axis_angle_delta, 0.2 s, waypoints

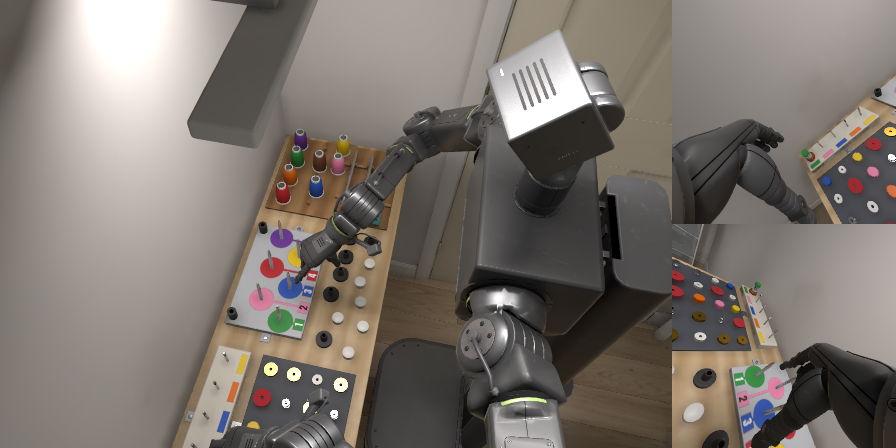R 394 -36 172, 7 1 -100, 77 63 6, 61, tips 13 -11 103, 13 89 104, 5 36 62, -8 34 56, -18 32 50. L 389 372 343, 0 0 -100, -100 0 0, 81, tips 13 10 103, 18 -89 104, 3 -89 105, -11 -90 102, -24 -88 86. Base. Camera 236 504 1201, 12 -54 -83, -98 -21 0

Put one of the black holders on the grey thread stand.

right position: -1.2 -0.5 -0.7; rotation: -0.10 0.95 -0.28 4.4; gripper: 6.1; thumb: 0.0 0.0 0.0; index: 0.1 0.0 0.0; middle: 0.0 0.1 0.1; ring: 0.0 0.0 0.0; little: 0.1 0.0 0.0
left position: 0.0 0.0 0.0; rotation: 0.73 -0.68 -0.05 0.1
base: 0.0 0.0 0.0
